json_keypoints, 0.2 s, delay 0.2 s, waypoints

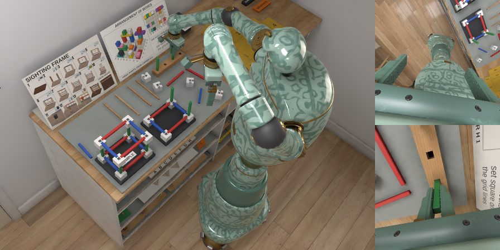R 388 -593 97, 0 0 -100, 69 -72 0, 11. L 326 123 674, 0 0 -100, 0 -100 0, 110. Base. Camera 508 889 1612, -10 -55 -83, -100 5 9
{"right": {"points": [388.1, -593.0, 216.7, 377.4, -581.4, 96.8, 399.0, -604.2, 96.7]}, "left": {"points": [326.1, 122.9, 794.3, 325.7, 57.8, 674.3, 325.5, 187.8, 674.2]}, "base": [0.0, 0.0, 0.000]}

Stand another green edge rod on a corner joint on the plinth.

{"right": {"points": [388.9, -592.3, 235.0, 382.1, -584.9, 115.0, 396.1, -599.6, 115.0]}, "left": {"points": [326.1, 122.9, 794.4, 326.0, 57.8, 674.5, 325.8, 187.8, 674.3]}, "base": [-0.2, -0.3, 0.000]}
